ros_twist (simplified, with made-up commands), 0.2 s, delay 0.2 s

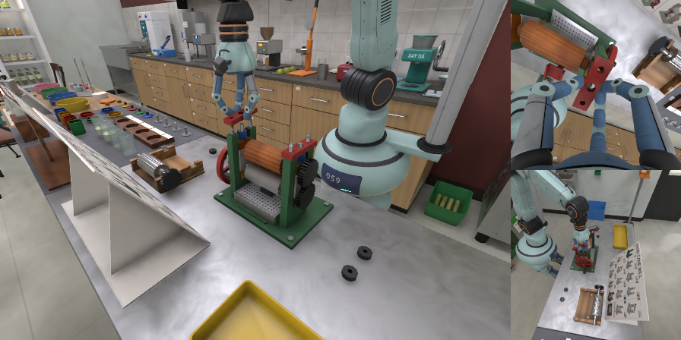R 373 -140 244, -1 0 -100, 0 -100 0, 19, tips 0 -27 146, 13 9 144, -1 9 145. Base. Camera 751 278 424, -61 -59 -52, -69 72 -1

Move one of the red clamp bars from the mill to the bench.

twist: {linear: {x: 0.000, y: 0.000, z: 0.000}, angular: {x: 0.00, y: 0.00, z: 0.00}}
gripper: {position: 0.004}
thumb: {thumb_x: 0.000, thumb_y: 0.000, thumb_z: 0.000}
index: {index_x: 0.000, index_y: 0.000, index_z: 0.000}
middle: {middle_x: -0.009, middle_y: -0.004, middle_z: 0.007}
cmd_vel: {linear: {x: 0.000, y: 0.000}, angular: {z: 0.00}}
